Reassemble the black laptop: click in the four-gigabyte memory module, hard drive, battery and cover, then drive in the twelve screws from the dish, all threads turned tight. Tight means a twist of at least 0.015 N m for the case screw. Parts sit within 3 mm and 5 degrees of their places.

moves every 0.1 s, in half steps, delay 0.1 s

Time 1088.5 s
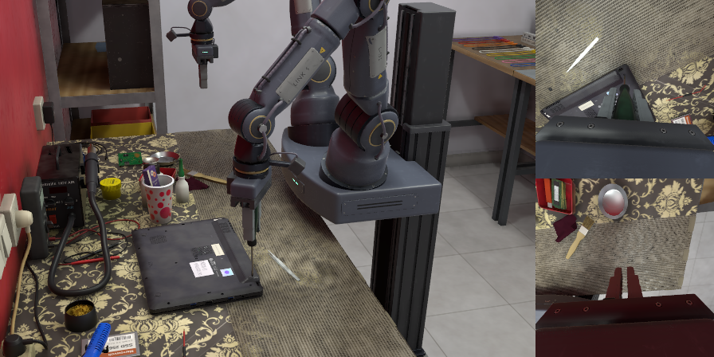C524 R452636704500600500477500597007e520538704 L491657517500600500484500401026e541542541

hold
hold
hold
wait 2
L498510500
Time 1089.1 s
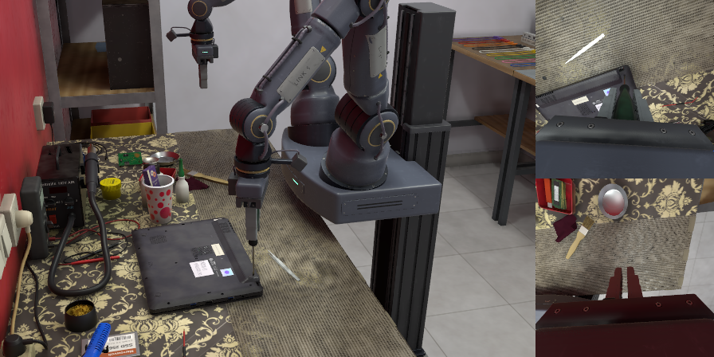C524 R452636704500600500477500597007e520538704 L492657517500600500487500401026e541542541

L494522501
L496522501
L498516500
L500512502
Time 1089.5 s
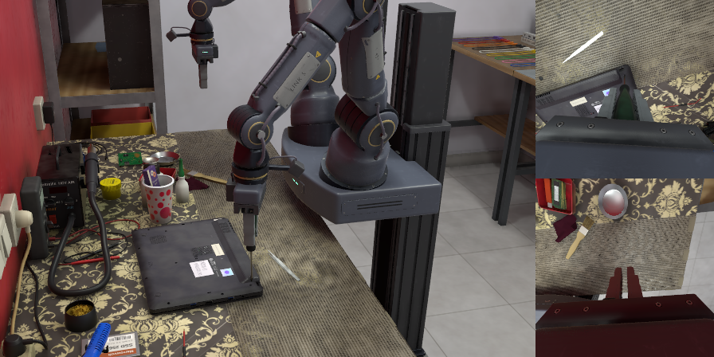C524 R452636704500600500477500597007e519538704 L490661517500600500487500401026e537544540

L502510502500508500500e498508490
L502506500500546500500
L502504500500588500500
L502504500500610500500
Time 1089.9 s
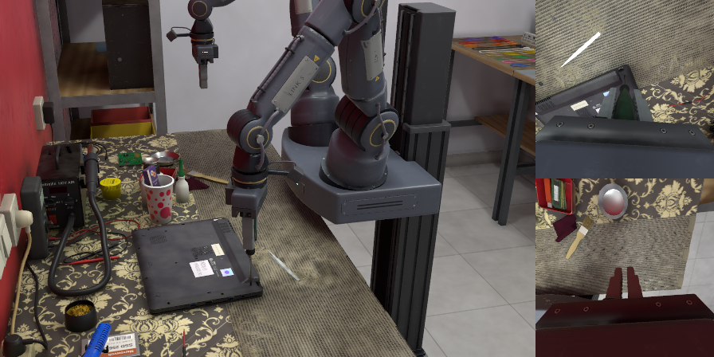C524 R452636704500600500477500597007e520538704 L490662518500600500465500406026e537545538

L502504500500614500500
L502504502500612500500
L502504502500614500500
L504504501500616500500
